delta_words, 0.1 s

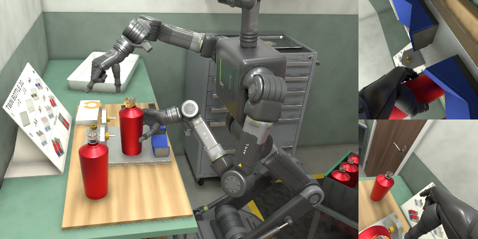R -231 478 1112, -16 98 -14, -74 -21 -64, 71, tips 15 -12 123, 15 105 124, 7 43 74, -10 40 66, -21 39 60. L -132 662 1137, -68 35 -65, 69 -2 -73, 71, tips 16 -8 125, 22 -93 126, 5 -94 125, -12 -95 121, -28 -102 104. Base. Camera 762, 2 46 89, 100 -5 0

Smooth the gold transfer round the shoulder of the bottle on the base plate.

R right 0 close 1t500500500i500500500m500500500l500500500 L down 1 away 1 ccw 2 close 15t500445481i499532498m500523498r500509500l500500500 B500500500
